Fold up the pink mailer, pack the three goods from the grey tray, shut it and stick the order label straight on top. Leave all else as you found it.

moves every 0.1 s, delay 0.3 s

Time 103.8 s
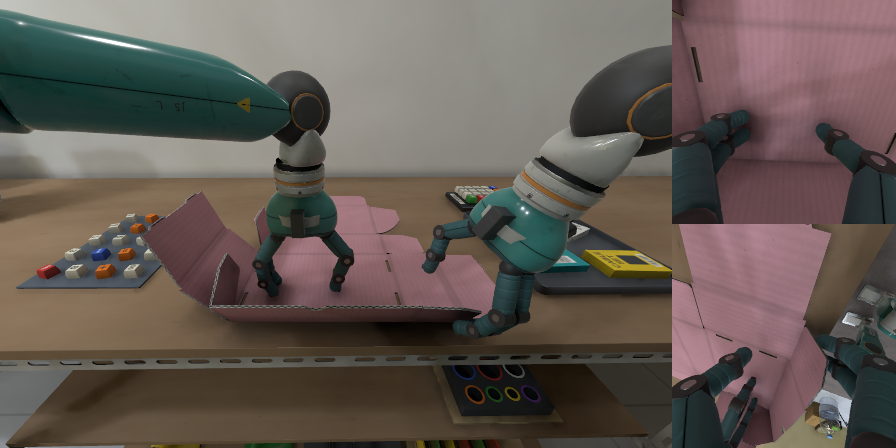C528 R536556313468593519526527407070t500456644i512543645m488543645e616481265 L488562324498600501600502501073t500544645i512454646m488454646e428492283 E500528

R483498525493500500500
R478500520491500499500m500497500
R474501515490500500500
R473503509491500500500m500496501
R472506502491500500500m500495501
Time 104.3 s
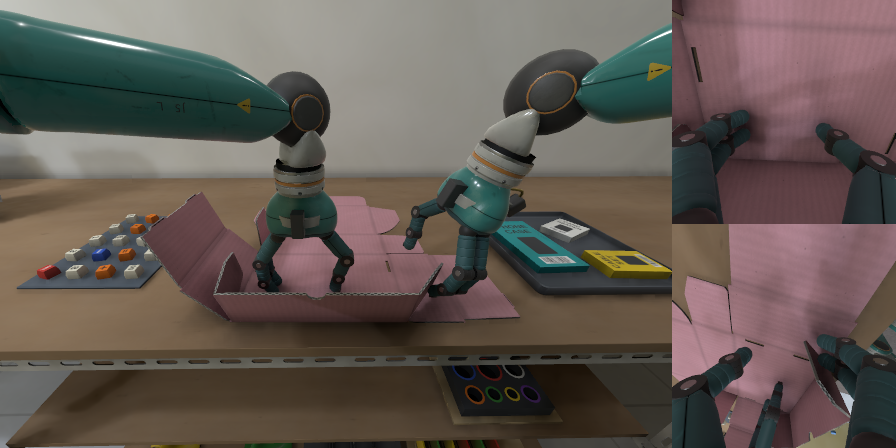C528 R532555328469594512525521405071t500456644i512543645m488545645e605482273 L488562324498600501600502501073t500544645i512454646m488454646e428492283 E500528

R473507496491501500500
R476509491492501500500m500497500
R481510488495500500500
R485510486
R490508489m500501500
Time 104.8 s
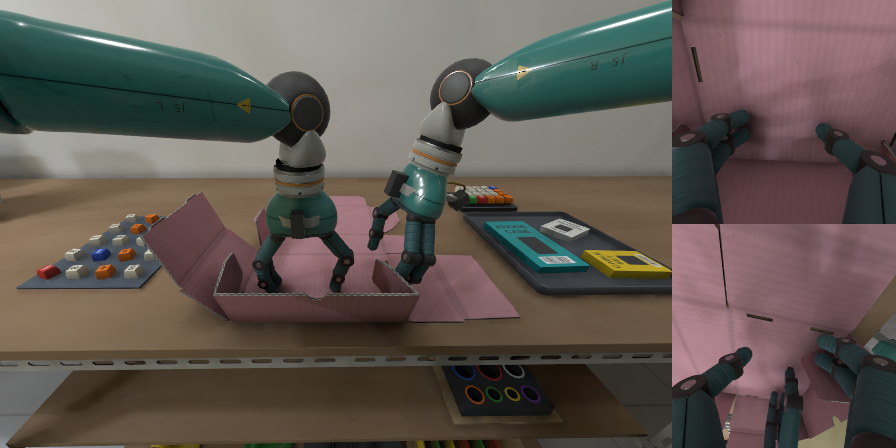C528 R517556330469595495526504403069t500456644i512543645m488542646e588485281 L488562324498600501600502501073t500544645i512454646m488454646e428492283 E500528

hold
R500502500m500502500
Rm500503499
hold
Rm500504500
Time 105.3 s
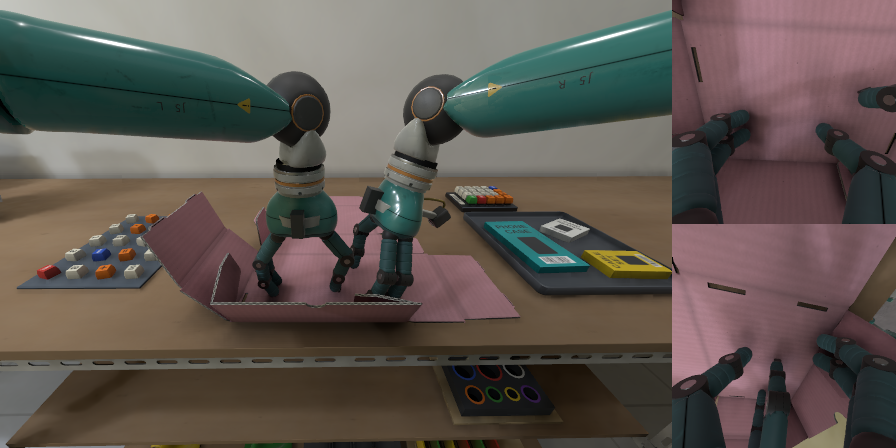C528 R510559323469595491526500403069t500456644i512543645m488540646e584487282 L488562324498600501600502501073t500544645i512454646m488454646e429492283 E500528

R500502502
R500503503
R500503503m500503500
hold
hold
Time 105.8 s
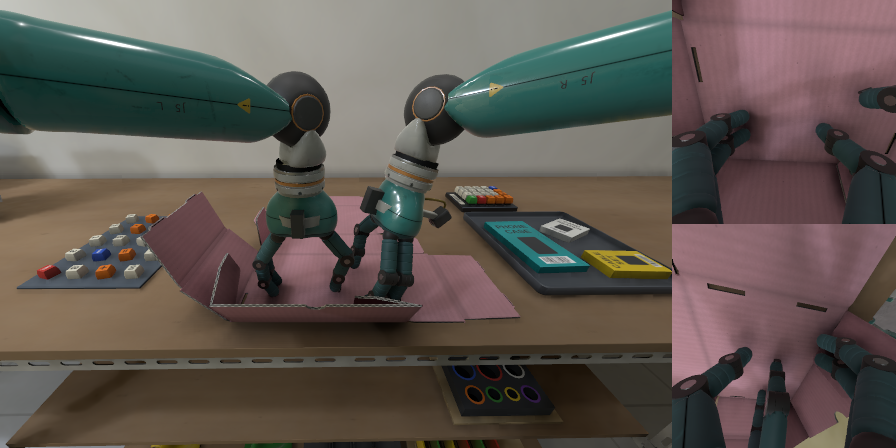C528 R511559323469595491526500403069t500456644i512543645m488542645e584487282 L488562324498600501600502501073t500544645i512454646m488454646e429492283 E500528

R508496512500500499500m500501500
R518490523502500499500
R526487524506500500500
R530489519509498500500t500503496i500495494m500495494
R527493518510488499500t500505493i500495493m500494493
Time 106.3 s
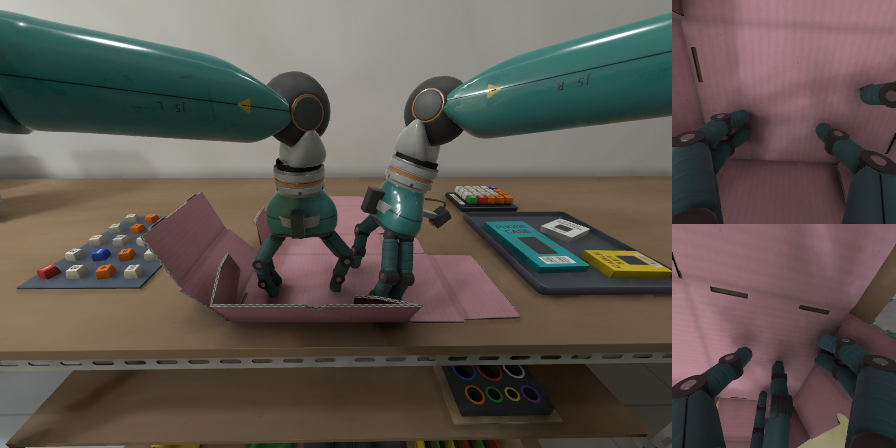C528 R512559325469595491526500403071t500456644i512543645m488544645e584487282 L488562324498600501600502501073t500544645i512454646m488454646e429492283 E500528

R521496518509477498500i500495493m500494493
R520497515508472497500t500504494i500497494m500496494
R524497509508472496500t500503498i500500501m500499500
R535495495509477496500t500505501i500496500m500496500
R544494481511484496500t500498502i500499499m500500499
